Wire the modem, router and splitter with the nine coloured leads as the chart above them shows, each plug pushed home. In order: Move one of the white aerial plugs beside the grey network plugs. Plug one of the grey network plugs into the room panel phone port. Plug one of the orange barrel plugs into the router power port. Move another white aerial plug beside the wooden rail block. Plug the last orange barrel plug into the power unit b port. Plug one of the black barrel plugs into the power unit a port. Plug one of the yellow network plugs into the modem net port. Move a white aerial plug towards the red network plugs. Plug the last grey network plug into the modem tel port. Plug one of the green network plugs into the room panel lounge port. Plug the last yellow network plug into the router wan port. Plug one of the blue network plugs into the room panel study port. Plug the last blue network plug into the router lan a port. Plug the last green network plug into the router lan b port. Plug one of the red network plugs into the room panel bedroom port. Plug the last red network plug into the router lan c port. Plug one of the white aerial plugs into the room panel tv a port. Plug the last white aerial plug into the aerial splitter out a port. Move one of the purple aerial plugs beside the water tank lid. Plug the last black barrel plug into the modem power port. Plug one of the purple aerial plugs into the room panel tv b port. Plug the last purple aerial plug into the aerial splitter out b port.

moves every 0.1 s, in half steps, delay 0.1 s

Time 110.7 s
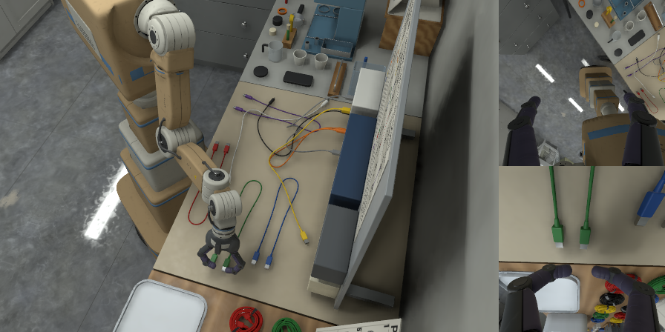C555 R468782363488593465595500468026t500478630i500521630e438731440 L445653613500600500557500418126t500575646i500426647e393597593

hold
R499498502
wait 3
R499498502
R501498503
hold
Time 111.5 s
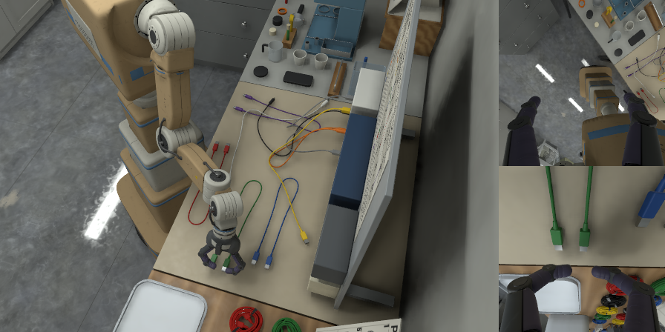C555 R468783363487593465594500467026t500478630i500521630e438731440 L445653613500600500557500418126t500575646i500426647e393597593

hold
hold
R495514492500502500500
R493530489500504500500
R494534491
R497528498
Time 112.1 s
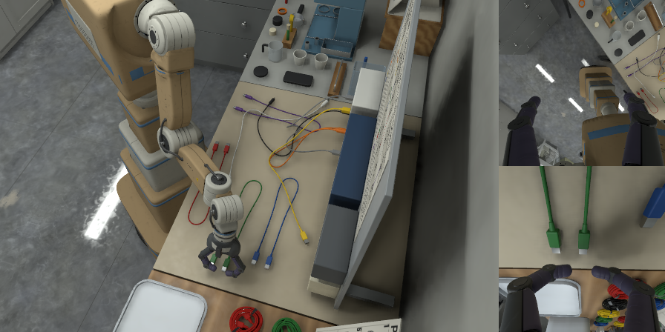C555 R468787362487593465594500465026t500478630i500521630e440731439 L445653613500600500557500418126t500575646i500426647e393597593

R503516511
R506504525
R507498530
R509498531
R510500530
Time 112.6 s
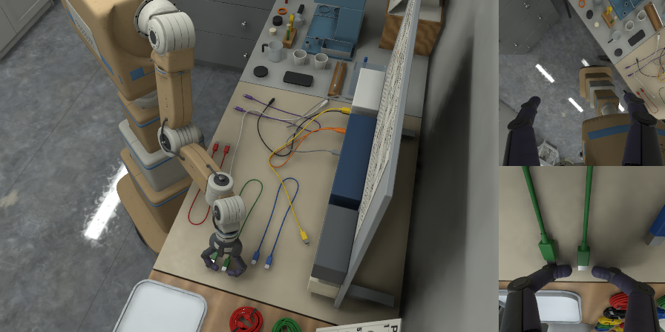C555 R469791365487593465594500465026t500478630i500521630e439732441 L445653613500600500557500418126t500575646i500426647e393597593

R509500527
R503498518
hold
hold
R498498499
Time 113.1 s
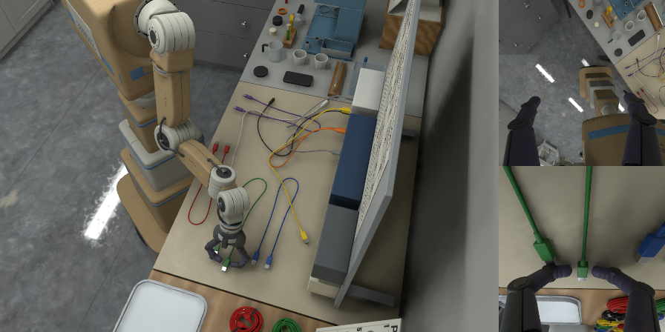C555 R471791371487593465594500465026t500478630i500521630e437732444 L445653613500600500557500418126t500575646i500426647e393597593

hold
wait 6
R495502497498502499500t500506500i500495500
R493508496
hold
Rt500502501i500496501
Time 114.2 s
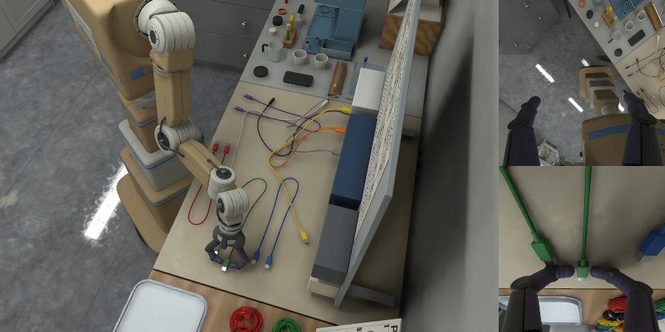C555 R471792370487592464593500464018t500483629i500518630e437732444 L445653613500600500557500418126t500575646i500426647e393597593

Ri500496501
Rt500497501i500496501
Rt500498501i500500501
Rt500505497i500491495
Rt500512493i500483489
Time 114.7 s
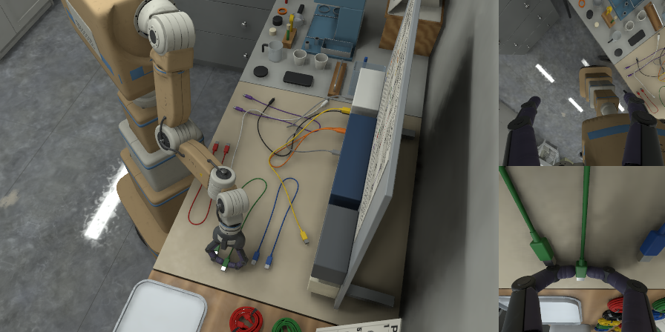C555 R471792370487592464593499464013t500484629i500513630e437732443 L445653613500600500557500418126t500575646i500426647e393597592

R496500500t500516491i500477484
R495480497501498498500
R494454494501494498500t500516491i500476484
R497422501500488500500t500513493i500480488
R504402516503482499500t500509495i500484491
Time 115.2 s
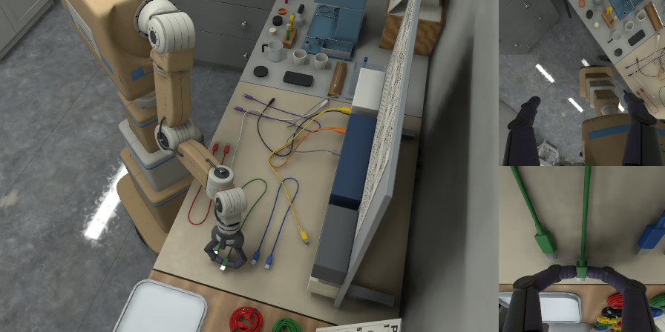C555 R471788369488593465594499466010t500486628i500513629e436732444 L445653613500600500557500418126t500575646i500426647e393597592

R523418554505484499500t500511494i500482489
R537450588507486500500t500512493i500480487
R541468609507482500500t500514491i500477484
R539476617505478499500t500516490i500475482
R533480619504470500500
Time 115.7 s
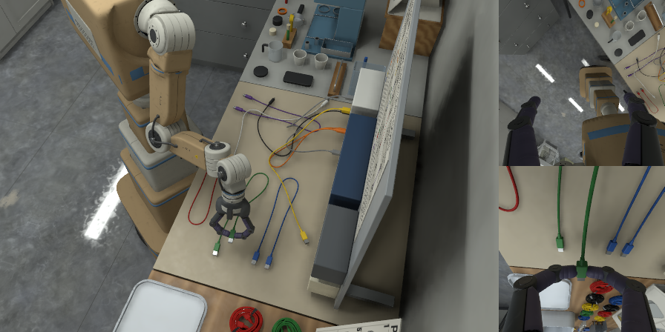C555 R478771386494594466598499481009t500486629i500512630e430732446 L445653613500600500557500418126t500575646i500426647e393597592

R527480617504464500500
R522480614504462500500
R521482616503458499500
R519482615503454499500
R518482612503454499500
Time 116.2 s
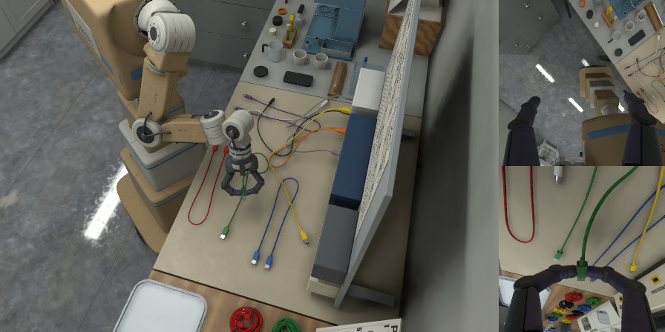C555 R486766417504594467599500514009t500487629i500513630e420730450 L445653613500600500557500418126t500575646i500426647e393597592

R521486611503452499500
R525488609503450499500
R532492606503448499500
R541500595502446501500
R557512579500444500500
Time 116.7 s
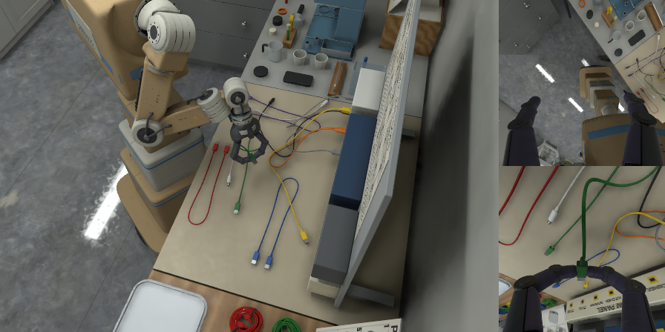C555 R492762445518594472584500555009t500487629i500513630e419730450 L445653613500600500557500418126t500575646i500426647e393597592

R572524555499446497500
R585540522500452496500
R597550491500458496500
R603548474500466496500
R606542468499472495500
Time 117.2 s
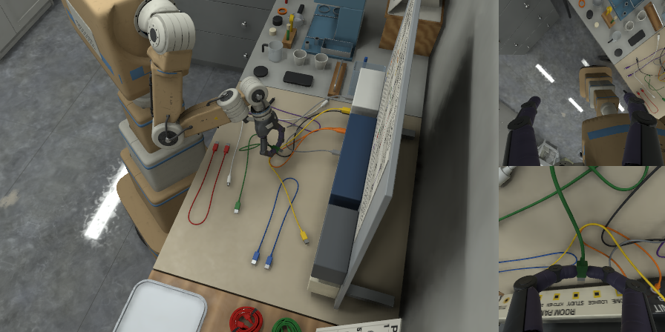C555 R513771455530593481551501586009t500487629i500513630e432734451 L445653613500600500557500418126t500575646i500426647e393597592

R611532464499476495500
R613524464500480496500
R597516468499486497500
R574510475499492497500
R543502484499496497500
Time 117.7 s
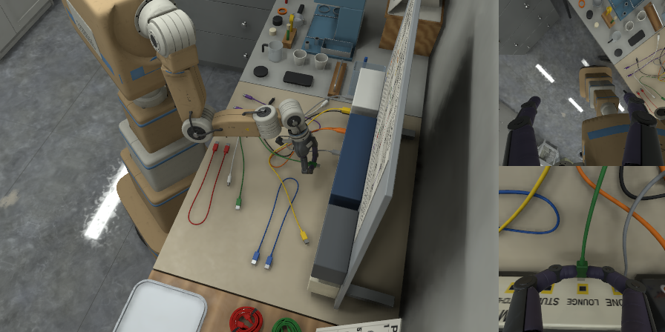C555 R542780447535593488533500595009t500487629i500513630e455735457 L445653613500600500557500418126t500575646i500426647e393597592

R518498494
R505496499t500514491i500477483
Rt500510494i500481488
Rt500507496i500487492
Rt500506497i500488493
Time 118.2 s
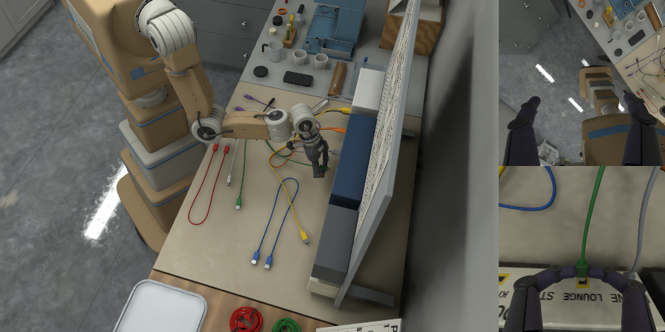C555 R549781445536592488531500595009t500486629i500512630e460734456 L445652613500600500557500418126t500575646i500426647e393597593

hold
R503498502503498499500
R511500502503496499500
R512500500503496499500
R511498497
R511496497
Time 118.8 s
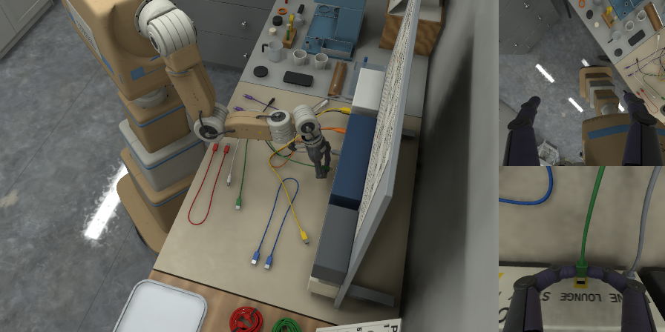C555 R551782445536593490529499596010t500486629i500512630e462733457 L445652613500600500557500418126t500575646i500426647e393597593

R510494495
R509494496
R508494498t500507496i500487492
R508496498t500509495i500484491
R507498497t500511493i500482488
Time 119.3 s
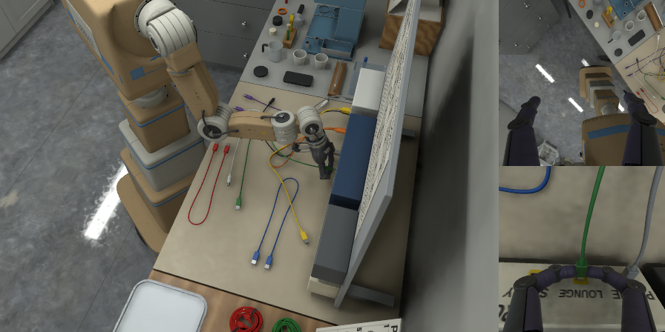C555 R553781444537593491529498596010t500486629i500512630e465732456 L444652613500600500557500418126t500575646i500426647e393597592

Rt500513492i500480486
R507496497t500514491i500477484
R509496496t500516490i500475482
R512494496
R515494495
